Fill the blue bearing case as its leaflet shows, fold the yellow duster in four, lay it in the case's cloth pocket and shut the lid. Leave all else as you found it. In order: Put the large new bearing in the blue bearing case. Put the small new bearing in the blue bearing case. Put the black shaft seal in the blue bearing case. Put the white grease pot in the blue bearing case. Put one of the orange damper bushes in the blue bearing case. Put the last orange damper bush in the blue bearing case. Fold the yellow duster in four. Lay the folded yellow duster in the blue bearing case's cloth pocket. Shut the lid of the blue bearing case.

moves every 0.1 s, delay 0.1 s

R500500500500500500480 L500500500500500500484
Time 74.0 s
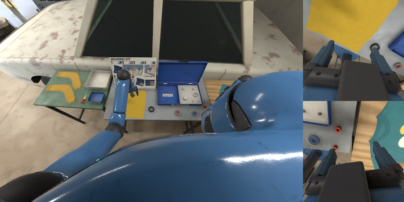C562 R642681348500600500595500531094e584638296 L459673352500600500595500532094e450638276 E481562

R491502499500499500500 L494503493501501500500
R477506497500498499500 L486509483
R462509495500497498500 L477515473502502501500
R452511493500496498500 L470519465503504501500
R447511492500495498500 L467521462504504501500
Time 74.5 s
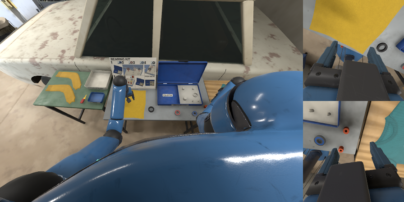C562 R630684346502600500594498535074e576642292 L452678343499600503596500529078e447643268 E481562

R447511492500495498500 L468521462504503501500
R447510493500495499500 L468521462503503501500
R447509493500495499500 L469521462503504501500
R447508492500495499500 L469521462503504501500
R446507492500495500500 L469521462503503501500
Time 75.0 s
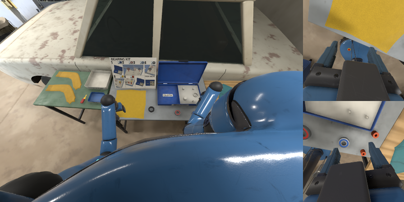C562 R601690343506600501590494544074e557650278 L434690323499600510598499522078e443651243 E481562

R446505491500495501500 L468520462503503502500
R446505491501495501500 L468520462504504502500
R446505491501495501500 L472519466503504501500
R446504490501495501500 L476516472502503501500
R446504490501495502500 L484510482502501501500
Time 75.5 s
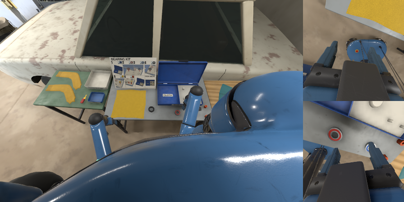C562 R571692338506600502585493552074e547653263 L418701303498599516599499515078e447652221 E481562

R446505489502495503500 L494504492501500501500
R446506488502495503500
R446506486502495504500 L500500501
R447505485502495505500
R447505484503496505500
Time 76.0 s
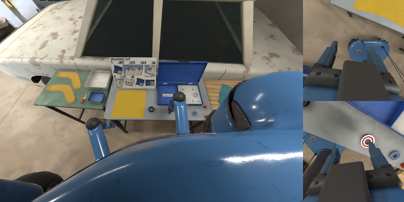C562 R541695330502600506580495560074e547652250 L415703300498598517599500514078e449652217 E481562

R447506482503496505500
R447506481503495505500
R447506480503495506500
R447506480503495506500
R447506479504495506500
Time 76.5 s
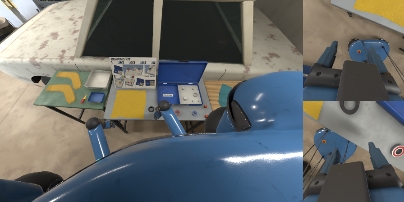C562 R512698320493599512575497566074e556650245 L415703300497598517599500514078e449652217 E481562

R447506479504495507500
R447506479504495507500
R447505480504495507500
R451505481504495506500
R459505485503496505500
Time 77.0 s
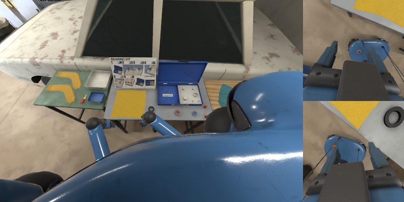C562 R484701308482596519569499573074e561651252 L415703300497598517599500514078e449652217 E481562

R472503490502498504500
R487501496
hold
hold
hold
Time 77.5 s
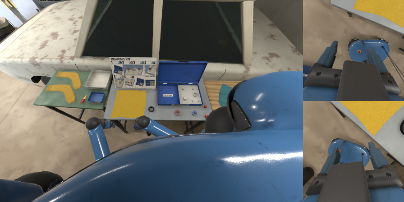C562 R475702305477595521567499574074e559652256 L415703300497598517599500514078e449652217 E481562

B501497498
B502489494
B503477489
B505466484
B507457479
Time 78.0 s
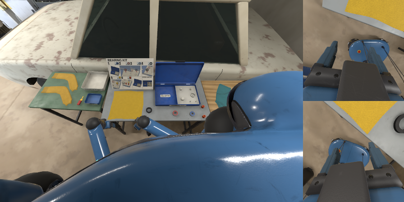C562 R476702305478595521567499574074e559652257 L416703300498598518599499514078e450652217 E481562

B507449475
B508444473
B508441471
B508440470
B508441471
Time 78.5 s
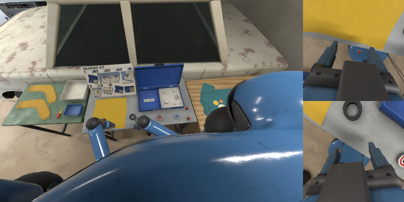C562 R475703305477595521567500574074e555651255 L415703300497598517599500514078e446652215 E481562

B508444473
B507450475
B506457478
B505466483
B504476488
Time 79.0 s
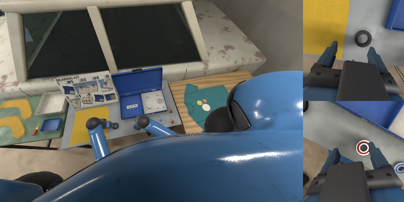C562 R474702304477595521567500574074e555651254 L414703299497598517599501514078e446652215 E481562

B502487494
hold
hold
hold
hold
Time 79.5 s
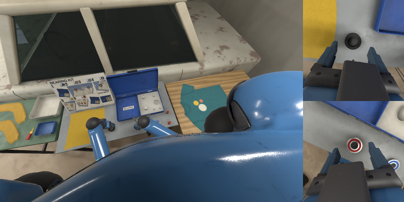C562 R475702305477595521567500574074e559652256 L415703300497598517599500514078e450652217 E481562

hold
hold
E508499
E530497
E556494
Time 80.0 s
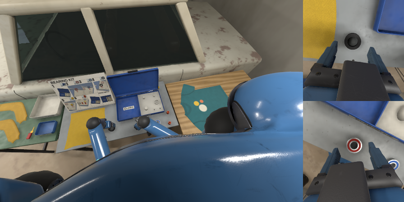C562 R476702305477595521568500573074e559652255 L416703301498598517599500513078e449652218 E482562

E571493
E563494
hold
hold
hold
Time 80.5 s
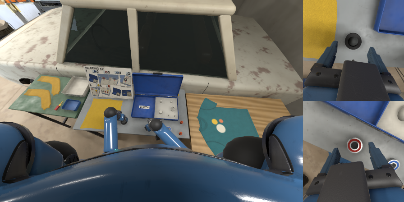C561 R498703309485595527586500550074e563652236 L439703322503598517599500483078e447652233 E499560

hold
hold
hold
hold
R501489500 L488496503500503501500
R501476499 L475491505499507503500
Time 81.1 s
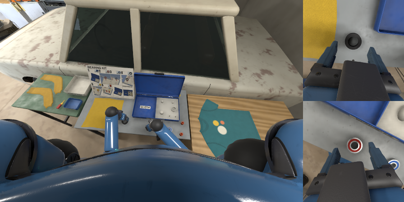C560 R499703309485595527587500549074e563652235 L440703323503598517598500482078e447652233 E500560

R501467499 L465488507499509504500
R502464500500501500500 L459486509499510505500
R502467500 L456485510499511505500
R501473499 L456485510499511505500
R501485500 L457486509499511506500
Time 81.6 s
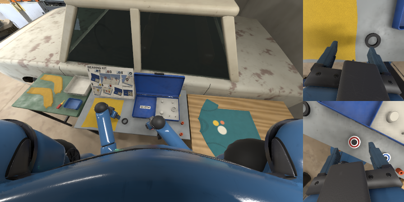C560 R500686308485595528587500549074e562652236 L421697327499599516594506465078e446653243 E500560

R500495500499500500500 L457485510499511506500
L457485510499511505500
L457485509499511505500
L463487508499510505500
L471490507499507504500
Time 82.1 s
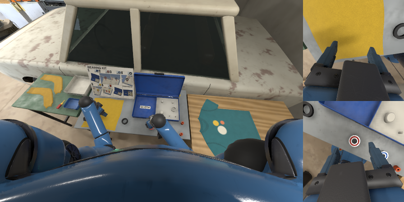C560 R500682308485595527587500548074e560652238 L397689332493599515583514446078e439652257 E500560

L484494503499504503500
R501500500
hold
L501500500
hold
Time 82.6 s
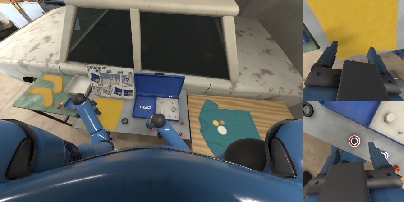C560 R500683308485595527587500548074e561652238 L389686334490598515578517440078e436651261 E500560

R500505500e501504499 L500505500e500505500
R500512500e501512499 L500512500e500512500
R500519500e501518499 L500519500e500518500
R500524500e502520499 L500524500e500520499
R500524500e501520499 L500524500e500521499
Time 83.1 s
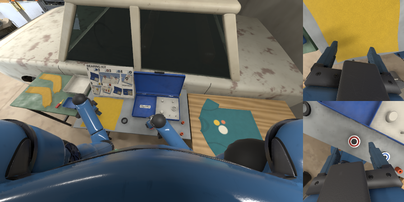C560 R500683308485595527587500548074e561652237 L389687334490598514578517440078e436651261 E500560

R500521500e501520499 L500521500e500521500
R500520500e501520500 L500519500e500520500
R500518500e500520500 L500518500e500520500
R500517499e500520500 L500517500e500520500
R500512500e499519501 L500512500e499518501
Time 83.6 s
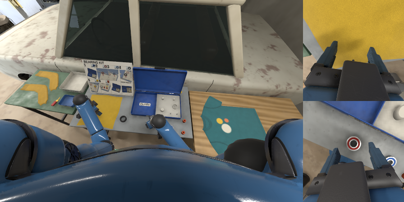C560 R500684308485595527587500548074e561652237 L389688334490598515578517440078e436651261 E500560

hold
hold
hold
hold
hold
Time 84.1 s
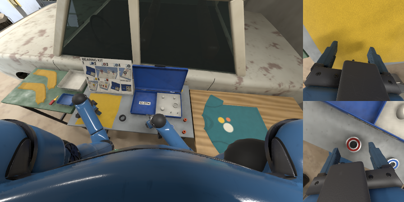C560 R500683308485595527587500548074e561652237 L389686334490598515578517440078e436651261 E500560

R498510502
R496521504
R496525504501500500500
R497524503
R498520501
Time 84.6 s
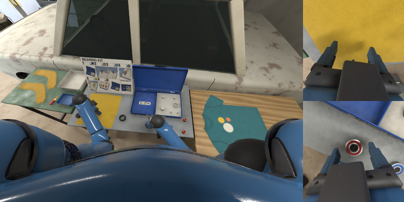C560 R499690309485595527587500548074e561652237 L389686334490598515578517440078e436651261 E500560

R499514500500501500460
R500508500500500500460
R500503500500500500460
R500501500
hold
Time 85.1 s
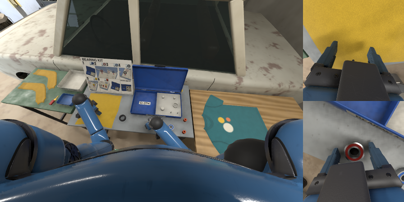C560 R498697310485595527588500548074e561652237 L389686334490598515578517440078e436651261 E500560

R500500500500500500460
R500500500500500500460
R500500500500500500490
R500500500500500500490
R500500500500500500490
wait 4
R501491500
R502481502
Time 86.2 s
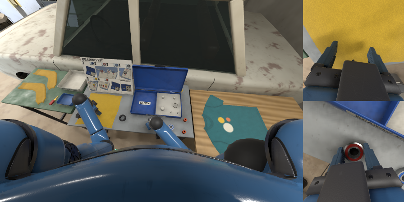C560 R498697310485595527588500548050e561652237 L389686334490598515578517440078e436651261 E500560

R505471512
R510466522501500500500
R515471532
R519481540
R520489544
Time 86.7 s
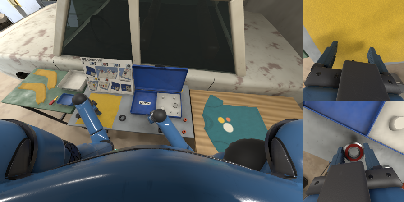C560 R502683319485595528588500548050e556653242 L389686334490598515578517440078e436651261 E500560

R520493544
R520494545
R519495545
R519495544
R520495544
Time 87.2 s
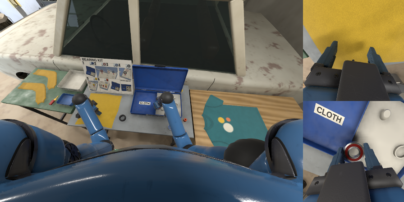C560 R513679343485595528588500548050e549652257 L389686334490598515578517440078e436651261 E500560

R520498544
R519503543500500500500
R515509535
R511513526
R506509513500500500500
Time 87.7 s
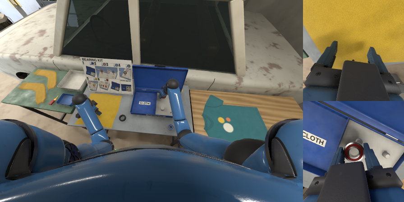C560 R524680366485595527588500548050e547648275 L389686334490598515578517440078e436651261 E500560

R501503503
hold
hold
hold
hold
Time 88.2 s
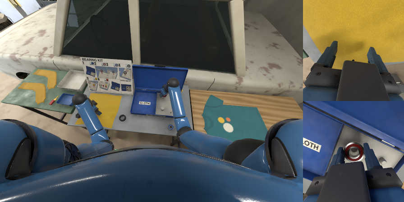C560 R525683370485595527588500548050e548647278 L389686334490598515578517440078e436651261 E500560

hold
R499499499
hold
hold
hold
R500501501
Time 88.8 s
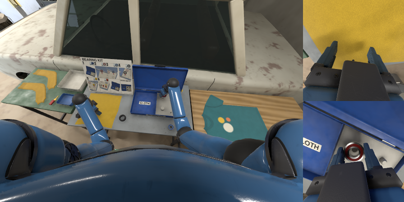C560 R525683370485595527588500548050e547647278 L389686334490598515578517440078e436651261 E500560

R500504502
R499508502
R500512501
R500514500
R500513499
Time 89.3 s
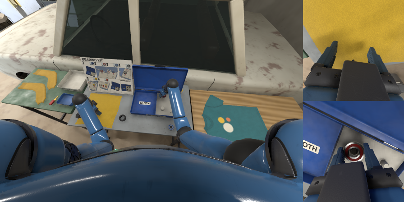C560 R525686371485595527588500548050e547647278 L389686334490598515578517440078e436651261 E500560

R500512500
R500510500
hold
hold
R500502500
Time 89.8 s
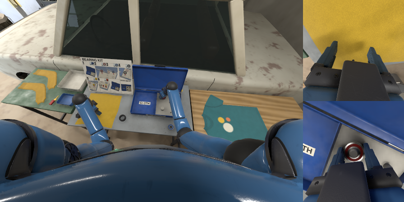C560 R525692371485595528588500548050e548647277 L389686335490598515578517440078e436651261 E500560

hold
R500503500499500500514
R500503500499500500512
hold
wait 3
R500497500
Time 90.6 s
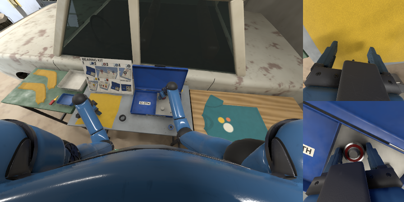C560 R525692370485595527588500548062e548647277 L389686334490598514578517440078e436651261 E500560

R500488499
R500477498500500500507
R502473488499500499500
R505474475498500498500
R507483462498500498500
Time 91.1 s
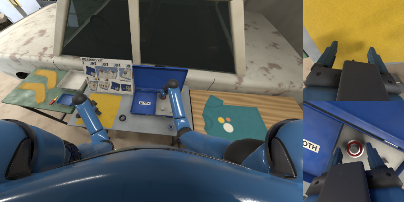C560 R525684368485595527588500548062e548647276 L389686334490598515578517440078e436651261 E500560

R509492453498500499500
R510497449497500499500
R510498449497500499500
R509499450497500499500
R509498450497500498500
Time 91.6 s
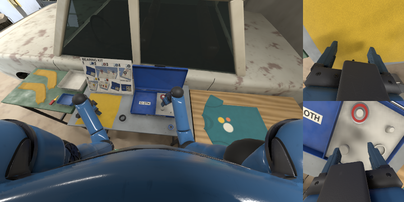C560 R530679344488597523588500548069e551652258 L389686334490598515578517440078e436651261 E500560

R509497449497500498500
R509498449497500499500
R509503449497500499500
R509508451497500499500
R508512459497500499500
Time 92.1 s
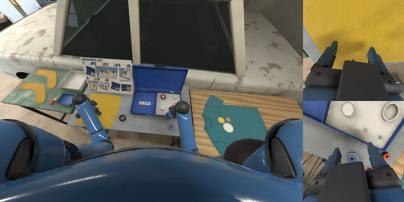C560 R535678316490598519588500548069e556652234 L389686334490598515578517440078e436651261 E500560

R505514469497500499500
R503510484
R501503495
R500500500
hold
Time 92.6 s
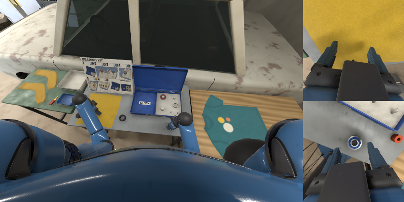C560 R537683303491598515588500548069e559649220 L389686334490598515578517440078e436651261 E500560

R500502501
R500511501
R500520503
R500525503
R500524502
